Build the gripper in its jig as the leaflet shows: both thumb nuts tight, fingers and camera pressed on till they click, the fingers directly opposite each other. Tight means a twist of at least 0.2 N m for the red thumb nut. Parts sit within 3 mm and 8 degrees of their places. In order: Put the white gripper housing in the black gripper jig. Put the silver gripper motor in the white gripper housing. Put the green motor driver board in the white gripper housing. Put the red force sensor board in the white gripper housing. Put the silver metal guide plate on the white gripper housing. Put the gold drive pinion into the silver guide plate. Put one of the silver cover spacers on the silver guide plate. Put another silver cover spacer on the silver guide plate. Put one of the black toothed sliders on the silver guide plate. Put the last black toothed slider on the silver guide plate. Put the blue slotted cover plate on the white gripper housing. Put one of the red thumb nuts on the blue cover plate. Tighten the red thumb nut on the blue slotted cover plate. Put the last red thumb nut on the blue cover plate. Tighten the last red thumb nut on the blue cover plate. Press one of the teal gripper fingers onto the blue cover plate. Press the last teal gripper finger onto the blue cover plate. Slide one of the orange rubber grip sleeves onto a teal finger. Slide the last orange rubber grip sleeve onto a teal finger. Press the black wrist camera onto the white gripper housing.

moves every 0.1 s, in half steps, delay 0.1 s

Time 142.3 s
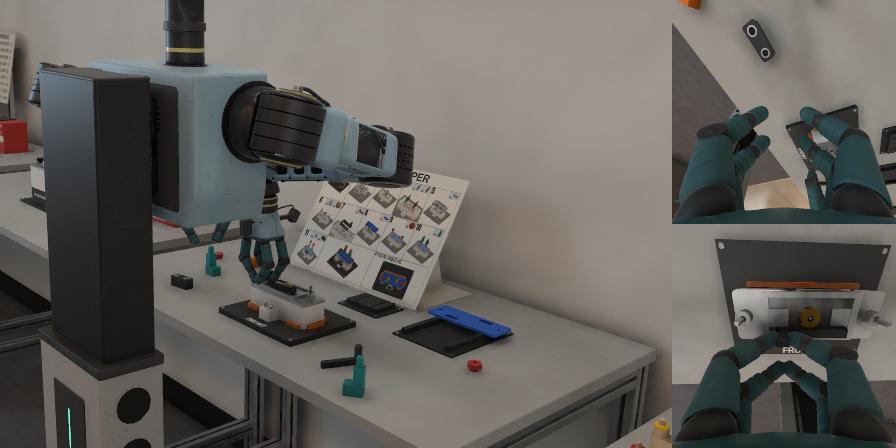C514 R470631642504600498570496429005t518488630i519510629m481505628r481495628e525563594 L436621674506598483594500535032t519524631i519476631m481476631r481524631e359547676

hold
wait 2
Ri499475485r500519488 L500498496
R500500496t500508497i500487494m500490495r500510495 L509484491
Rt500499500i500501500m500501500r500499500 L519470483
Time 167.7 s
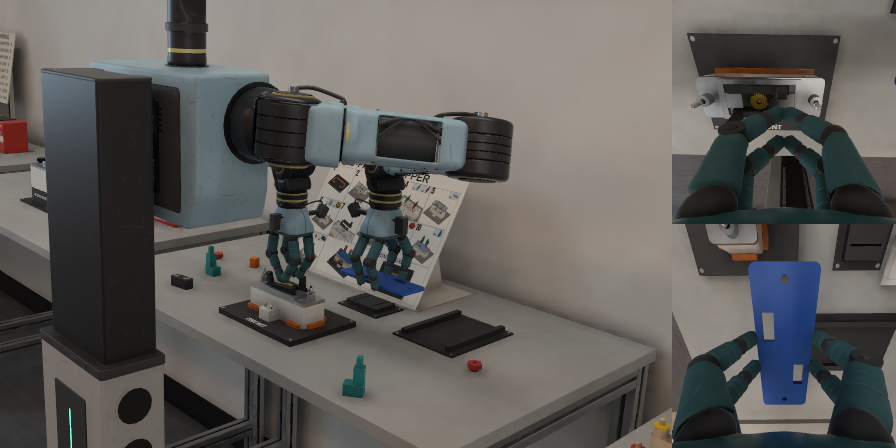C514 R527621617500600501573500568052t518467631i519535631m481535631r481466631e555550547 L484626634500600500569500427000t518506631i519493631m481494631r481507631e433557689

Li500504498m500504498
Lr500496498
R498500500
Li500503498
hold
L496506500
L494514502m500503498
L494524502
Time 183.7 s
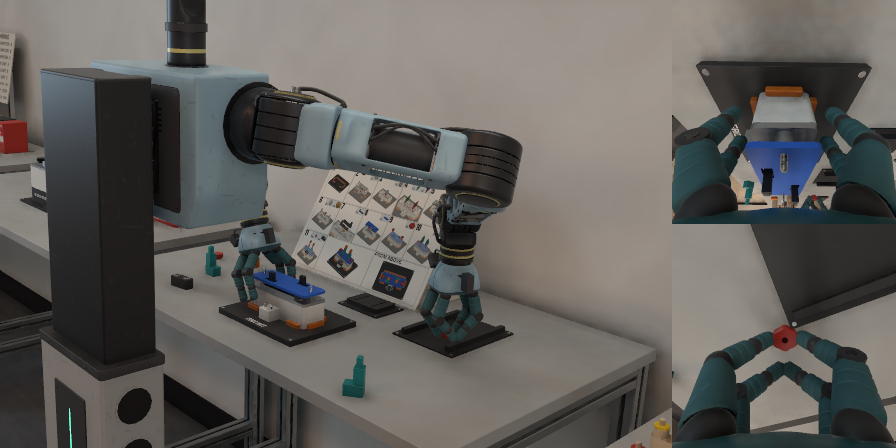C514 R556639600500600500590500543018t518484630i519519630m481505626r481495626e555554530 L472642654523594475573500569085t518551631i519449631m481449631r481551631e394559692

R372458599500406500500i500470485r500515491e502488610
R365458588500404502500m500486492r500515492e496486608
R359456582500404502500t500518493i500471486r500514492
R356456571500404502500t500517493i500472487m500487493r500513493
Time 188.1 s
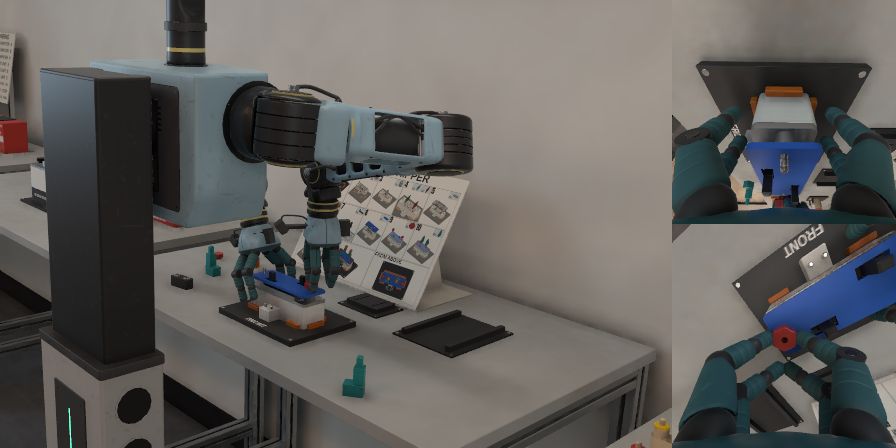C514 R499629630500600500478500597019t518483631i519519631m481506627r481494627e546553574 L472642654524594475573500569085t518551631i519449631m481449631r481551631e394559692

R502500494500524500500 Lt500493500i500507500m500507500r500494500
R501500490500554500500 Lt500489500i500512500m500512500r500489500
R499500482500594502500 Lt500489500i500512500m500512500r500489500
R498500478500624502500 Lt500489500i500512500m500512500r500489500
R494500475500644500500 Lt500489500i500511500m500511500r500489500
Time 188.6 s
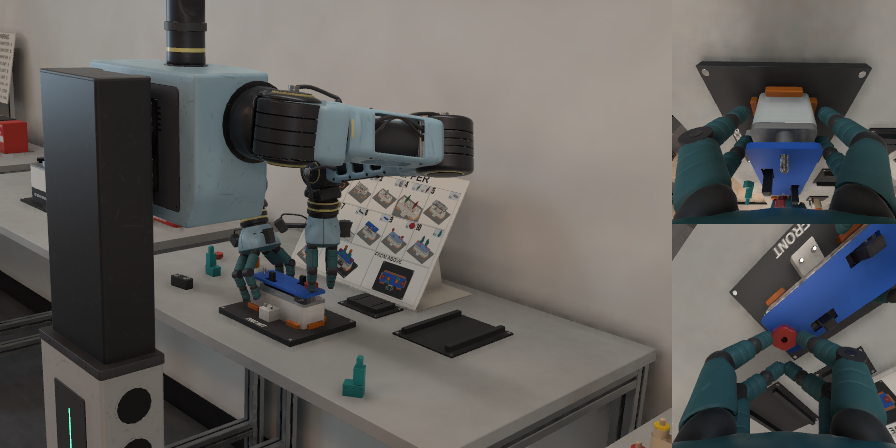C514 R499629629500600500508500600019t518483631i519519631m481506627r481494627e547555572 L472642654524594475573500569065t518540631i519460631m481459631r481542631e394559692

R488500477500654500500 Lt500496500i500507500m500507500r500493500
R484500479500658500500 Lt500485497i500523495m500523495r500477495
R479502482500658500500 Lt500473492i500540485m500540485r500461486
R477502486500658500500m500495498 Lt500468489i500547479m500547479r500454480
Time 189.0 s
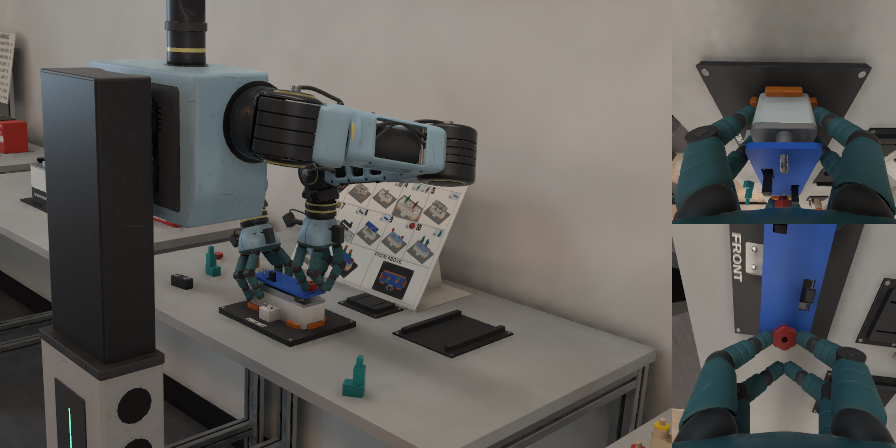C514 R497629626500600500570500571019t518483631i519519631m481506627r481494627e547557571 L472642654524594475573500569054t518535631i519465631m481465631r481535631e394559692

R475502490500658500500 L500500498t500471491i500543482m500543482r500458483
R474500496500660500500 Lt500474492i500540485m500540485r500462486
R476500500500660500500 L500500498500500500500t500477494i500537487m500537487r500465488
R477502506500660500500 Lt500478494i500535488m500535488r500467489
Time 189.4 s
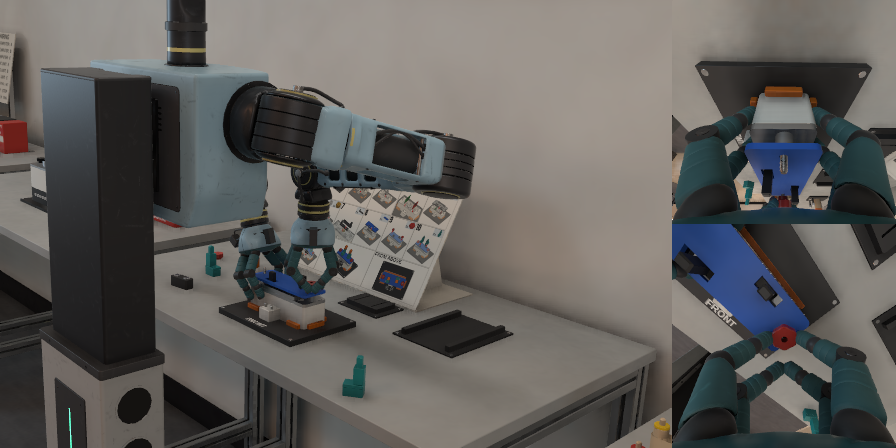C514 R494629625500600500600500494019t518483631i519519631m481506627r481494627e546562571 L472642654523594475573500569051t518533631i519466631m481466631r481534631e394559692

R479502510502658500500t500512496i500481493r500505498 Lt500479494i500533489m500533489r500469490
R483502515502658500500 Lt500480495i500533490m500533490r500469491
R487500517500654500500i500482493m500495498 Li500532490m500532490r500470491
R491502517500640500500t501511496m500496498r500505498
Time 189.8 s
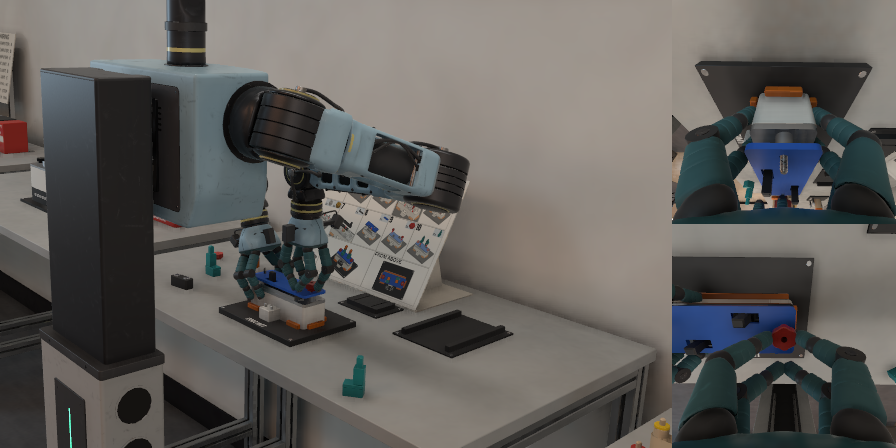C514 R491629627500600500562500421019t518482631i519518631m481506627r481494627e544568572 L472642654523594475573500568052t518534630i519466631m481466631r481534631e394559693

R495502516500618500500i500483493r500504498
R497502510500578498500
R500500504500544498500
hold
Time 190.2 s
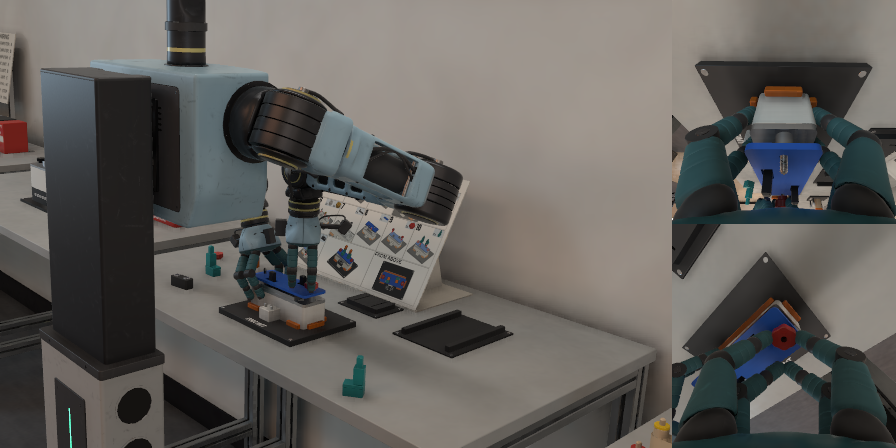C514 R490629629500600500499500400019t519482631i519518631m481506627r481494627e541572573 L472642654523594475573500568052t518534630i519466631m481466631r481534631e394559693

Li500531491m500531491r500471492
hold
hold
R499502492500472500500t500508497i500487495m500497498r500503498
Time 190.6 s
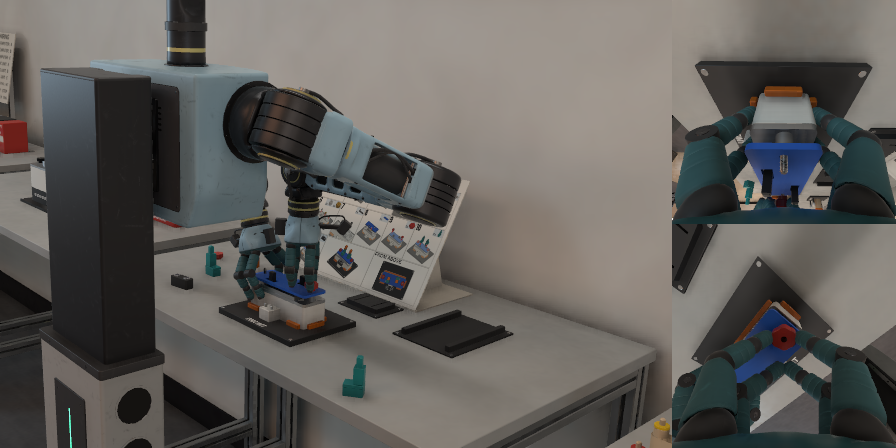C514 R490629630500600500491500400019t519482631i519518631m481506627r481494627e541573573 L472642654523594475573500568052t518534630i519466631m481466631r481534631e394559693

R499502488500442500500t500503500i500496499m500499500r500501500
R501500482500402500500t500499500i500501500m500501500r500499500
R506500478500372500500t500497500i500503500m500503500r500497500
R510502477500352500500t500495499i500505499m500505500r500495500
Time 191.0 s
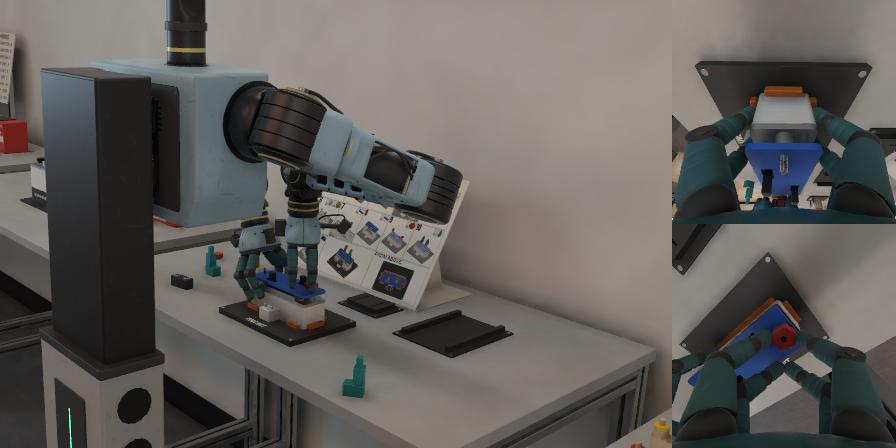C514 R490629628500600500523500403023t519481631i519520631m481507627r481493627e542570573 L472642654523594475573500568052t518534630i519466631m481466631r481534631e394559693

R516502477500344500500t500493499i500507499m500513502r500487502
R519502481500340500500t500496500i500505500m500514503r500486503
R521500484500338500500i500502500m500512503r500488503
R525502490500338500500i500500501m500508502r500492502
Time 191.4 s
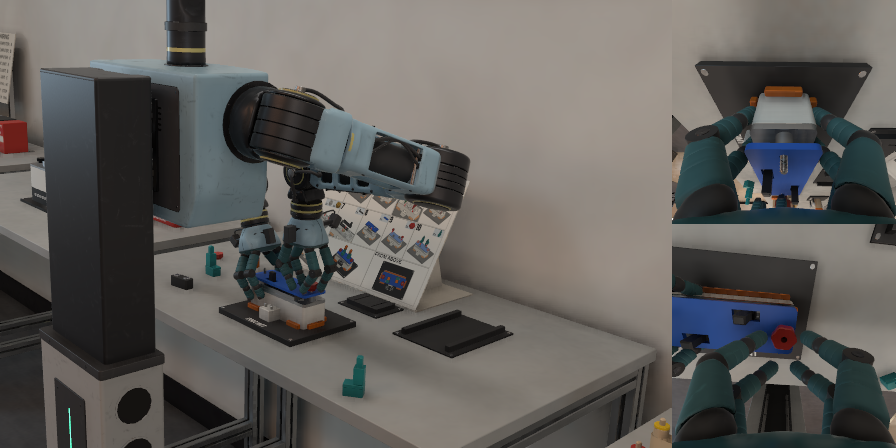C514 R492629625500600500587500451035t519475631i519526631m481519629r481481629e545564571 L472642654523594475573500568052t518534630i519466631m481466631r481534631e394559693

R526500496500338500500
R526502502498338500500
R524502506498338500500
R519502511500338500500
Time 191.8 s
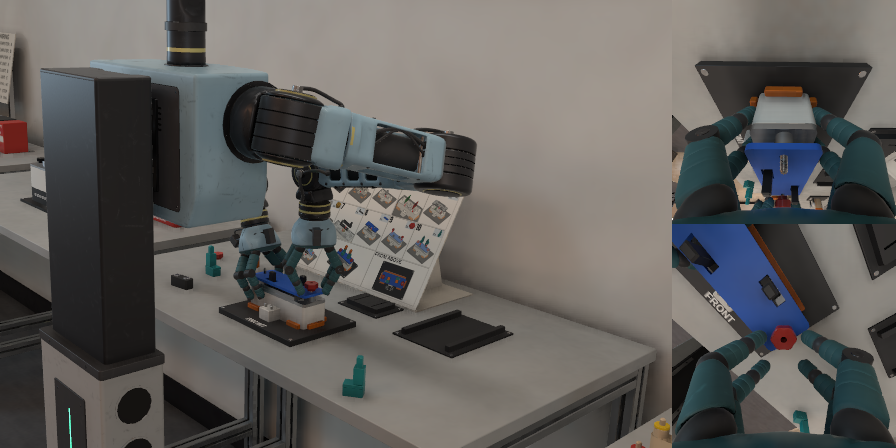C514 R496629625500600500594500535034t519475631i519526631m481524631r481476631e547559571 L472642654523594475573500568052t518534630i519466631m481466631r481534631e394559693

R517500515500338500500
R513500519500338500500
R510500521500340500500
R504500520500356500500
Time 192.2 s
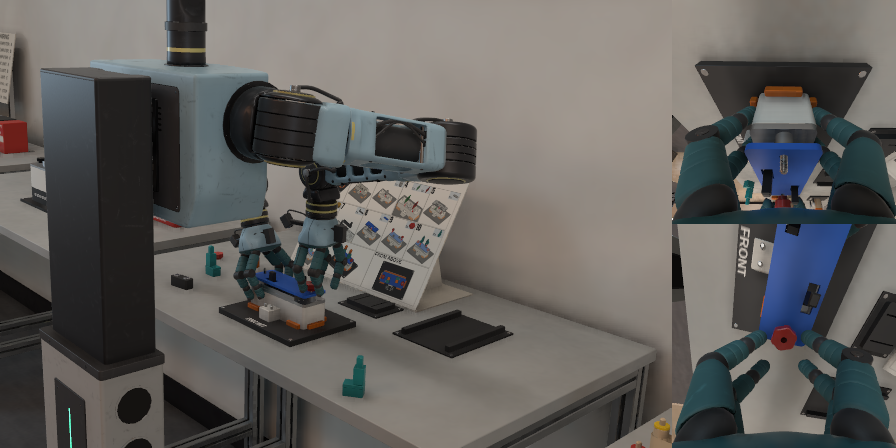C514 R498629627500600500544500590034t519475631i519525631m481524631r481476631e547556572 L472642654523594475573500568052t518534630i519466631m481466631r481534631e394559693

R501500518500380500500
R499502510500420500500
hold
hold
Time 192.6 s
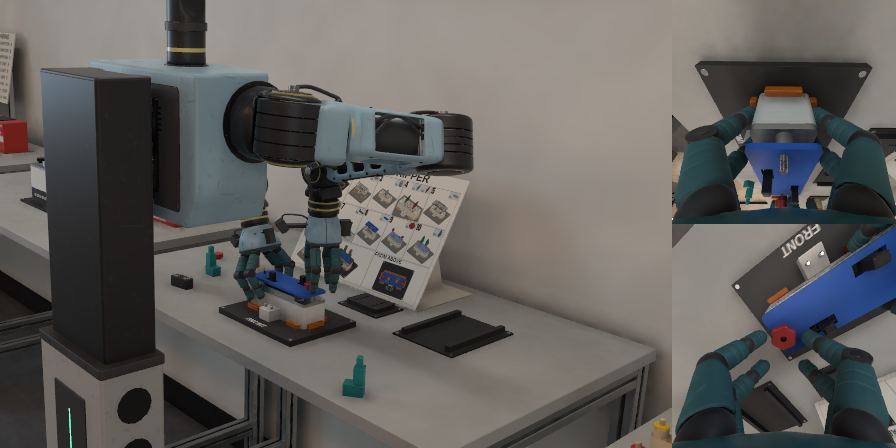C514 R499629631500600500476500597034t519475631i519525631m481524631r481476631e546553574 L472642654523594475573500568052t518534630i519466631m481466631r481534631e394559693

hold
hold
hold
R498500496500502500500t500506500i500493499m500495500r500505500
R498500496500506500500t500503499i500494498m500496499r500504499
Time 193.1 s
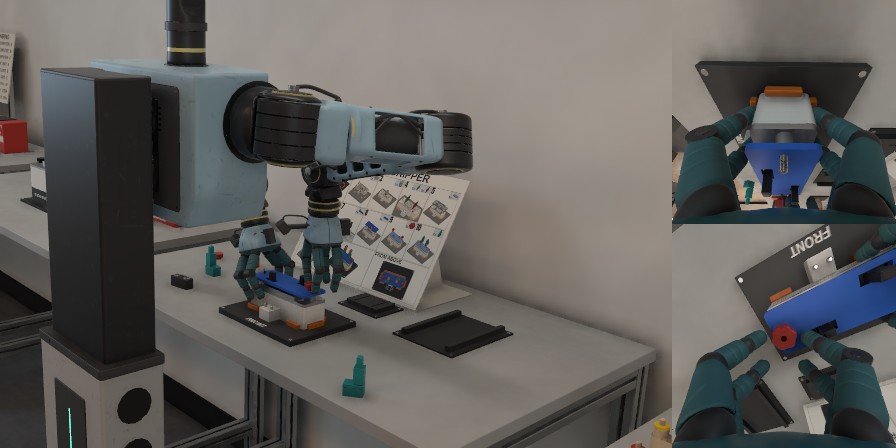C514 R499629631500600500469500595034t519475631i519525631m481524631r481476631e546553575 L472642654523594475573500568052t518534630i519466631m481466631r481534631e394559693

R498500496500512500500t500513496i500479493m500480494r500520494
R498500494502520500500t500504500i500496500m500496500r500504500
R501502490502538500500t500498501i500503501m500498501r500502501 Lt500481496
R501502486500560500500t500500501i500499500m500503502r500497502
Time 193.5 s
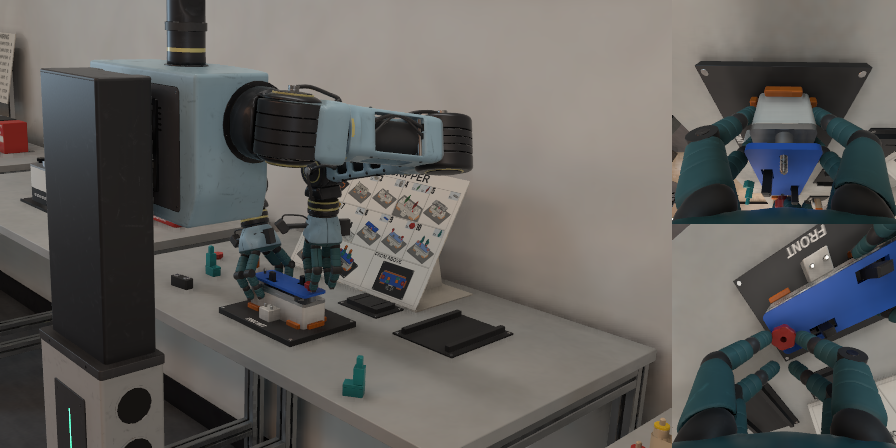C514 R499629630500600500478500598023t519480631i519520631m481514629r481485629e546553574 L472642654523594475573500568052t518534630i519466631m481466631r481534631e394559693

R499502482500592500500t500513495i500479492m500483493r500517493
R496502480500618500500t500525488i500462479m500466479r500534479
R494502477500636500500t500529484i500457471m500462472r500538472
R490500477500644500500t500527486i500459473m500472479r500528479
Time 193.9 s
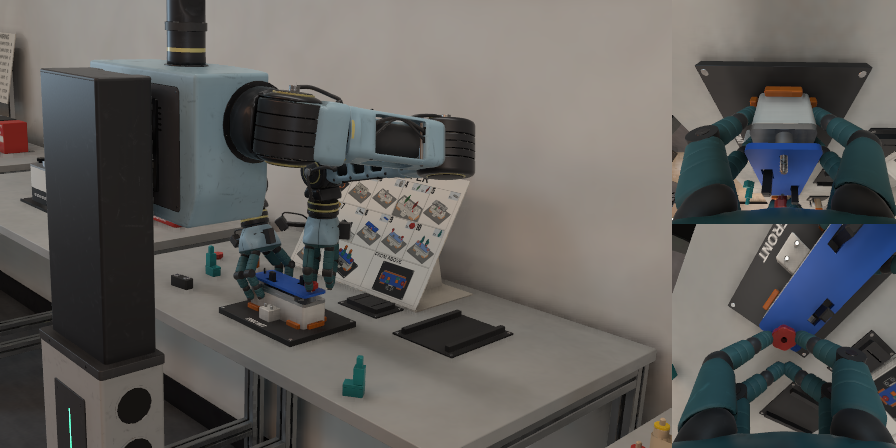C514 R499629628500600500533500595018t519483629i519518630m481505626r481495626e547555572 L472642654523594475573500568052t518534630i519466631m481466631r481534631e394559693

R486500479500648500500m500473481r500528481
R481500481500650500500t499526487i500460474r500527481
R479500486500650500500t499525488i500461475m500474482r500526482
R477500488500650500500t500524488i500462476m500475482
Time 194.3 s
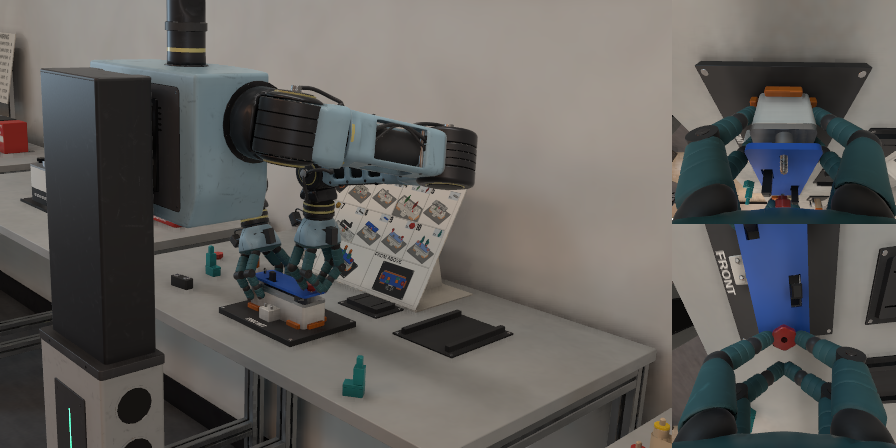C514 R496629625500600500590500543018t518483629i519518630m481505626r481495626e547559570 L472642654523594475573500568052t518534630i519466631m481466631r481534631e394559693

R476500494502650500500t500524489i500462477m500475483r500525483
R476500498502650500500t500523489i500463478m500476484r500524484
R476500504502650500500
R477500508502650502500
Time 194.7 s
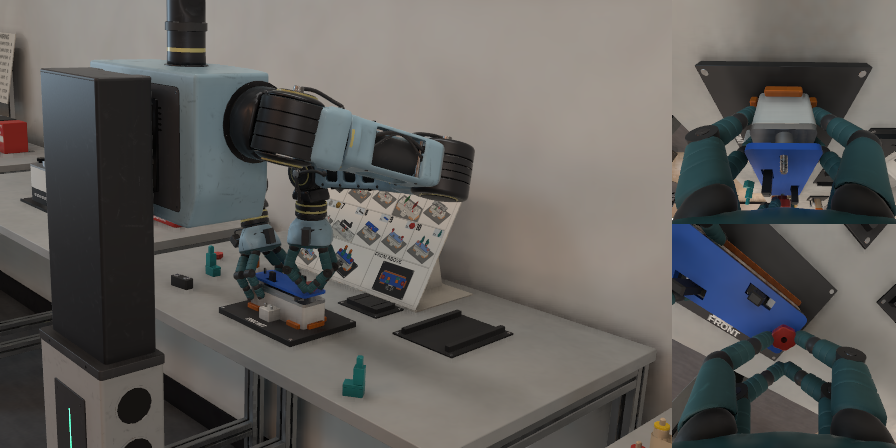C514 R493629625501600500594500465018t518483630i519518630m481505626r481495627e545564571 L472642654523594475573500568052t518534630i519466631m481466631r481534631e394559693

R481502513502650502500t500523490i500464479m500477485r500523485
R485500515502646500500
R489500515500632500500
R491500513500610500500
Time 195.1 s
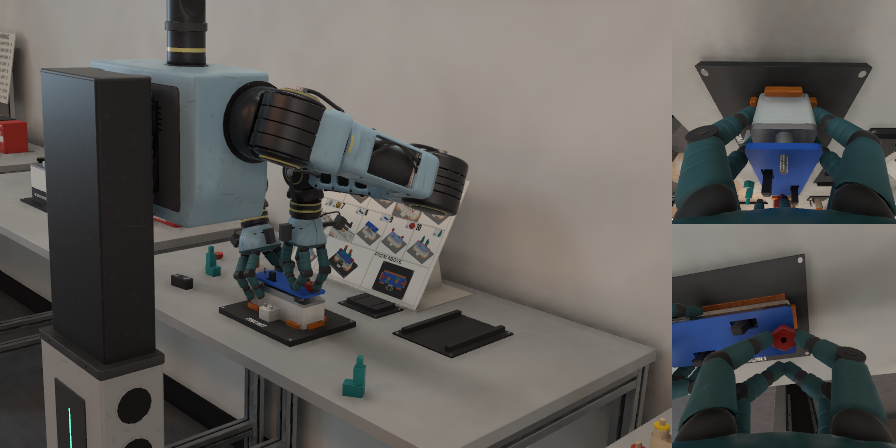C514 R490629627500600500542500409018t518483630i519518630m481505626r481495627e543569572 L472642654523594475573500568052t518534630i519466631m481466631r481534631e394559693

R495500508500574500500t501522490i500465480m500478486r500522486
hold
Ri499466480
R498500498
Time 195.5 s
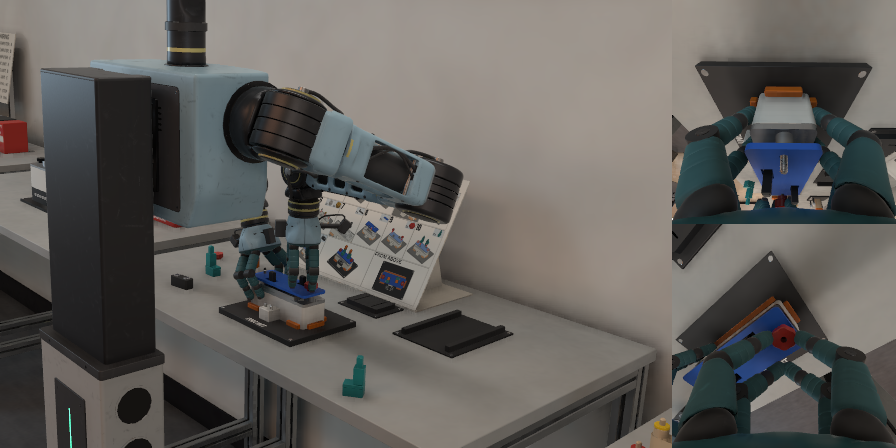C514 R490629629500600500512500401018t519482630i519517630m481505627r481495627e541571573 L472642654523594475573500568052t518534630i519466631m481466631r481534631e394559693

Rt499521491i499466482m500479487r500521487
hold
R498500496502496500500t500516494i500474488m500484491r500516491
R498500494502474500500t500506498i500491497m500494497r500506497
R501502488500446500500t501499500i500501500m500501500r500499500
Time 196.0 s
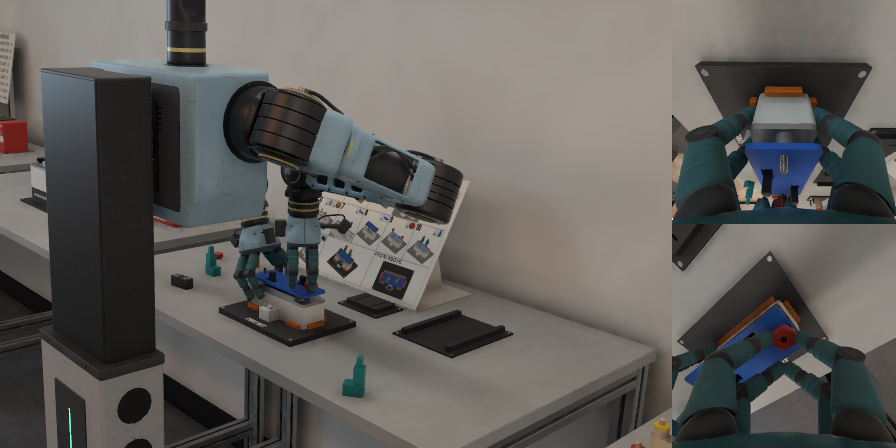C514 R490629629500600500512500401019t519482630i519518631m481505627r481495627e541572573 L472642654523594475573500568052t518534630i519466631m481466631r481534631e394559693

R505502484500408500500t500497500i500503500m500503500r500497500
R510502479500376500500t500495500i500505500m500505500r500495500
R514502479500356500500t500493500i500507500m500513502r500487502
R518500479500346500500t499494501m500514503r500486503
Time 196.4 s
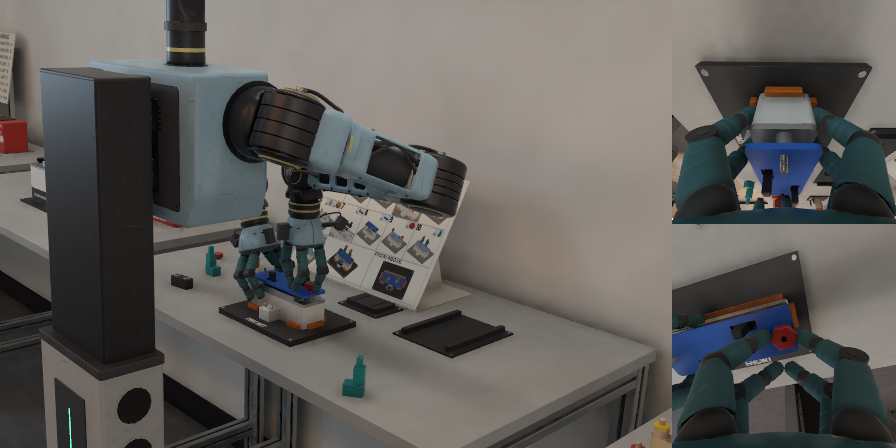C514 R491629626500600500565500424029t519477630i519523631m481511627r481489628e544568572 L472642654523594475573500568052t518534630i519466631m481466631r481534631e394559693

R521500484500342500500t499498501i500502500m500513503r500487503
R523500488500342500500
R524502496500342500500m500505501r500495501
R524502500500342500500m500503501
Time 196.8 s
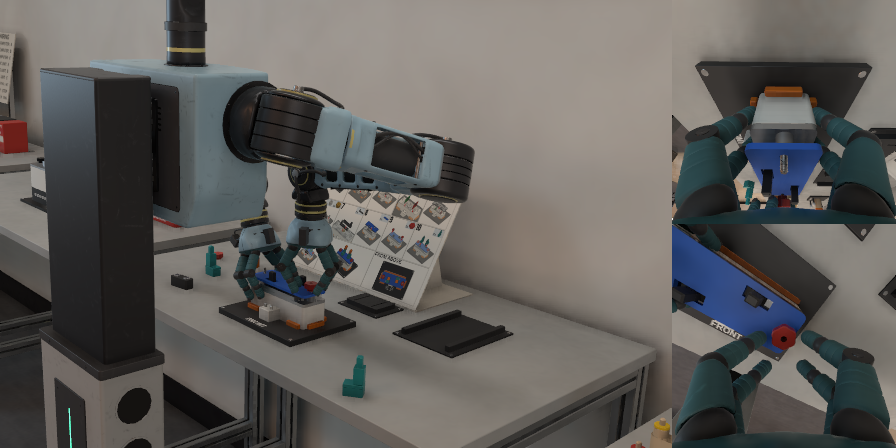C514 R494629625500600500599500487034t518475631i519525631m481523630r481477630e546563571 L472642654523594475573500568052t518534630i519466631m481466631r481534631e394559693

R524502506500340500500
R523500510500340500500
R519500513500340500500
R515500517500342500500
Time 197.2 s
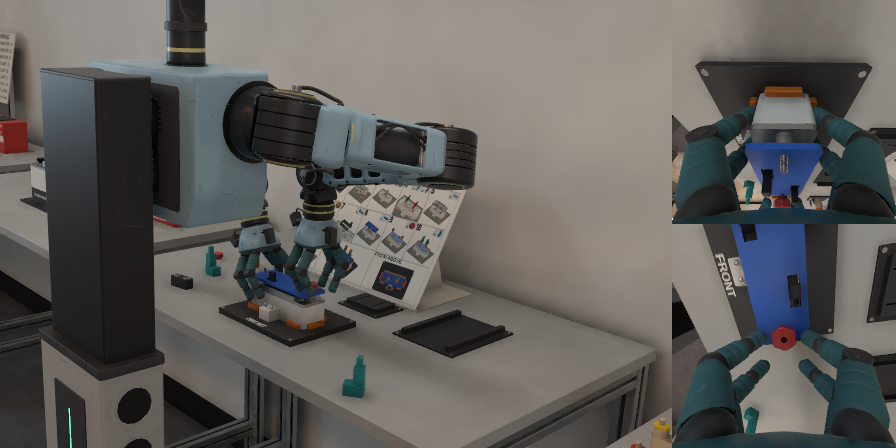C514 R498629626500600500567500574034t518475631i519525631m481525631r481476631e547557571 L472642654523594475573500568052t518534630i519466631m481466631r481534631e394559693

R510500521500342500500
R506502521500344498500
R500502520500360500500
R499502516500382500500
